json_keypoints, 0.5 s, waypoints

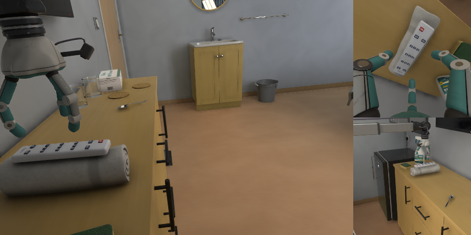R 280 837 147, 0 0 -100, -98 18 0, 91, tips 0 -54 147, 46 27 147, -47 27 147. Camera -163 696 297, 90 -19 -38, -24 -97 -8
{"arm": {"points": [279.6, 837.2, 267.3, 334.8, 827.2, 147.6, 225.5, 847.5, 147.1], "thumb": [0.0, -53.6, 146.6], "index": [46.3, 27.0, 146.6], "middle": [-46.5, 26.7, 146.7]}}

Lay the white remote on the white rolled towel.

{"arm": {"points": [279.6, 837.7, 294.1, 335.0, 827.6, 174.4, 225.5, 848.0, 173.8], "thumb": [0.0, -54.0, 146.6], "index": [46.3, 27.3, 146.6], "middle": [-46.7, 27.5, 146.6]}}
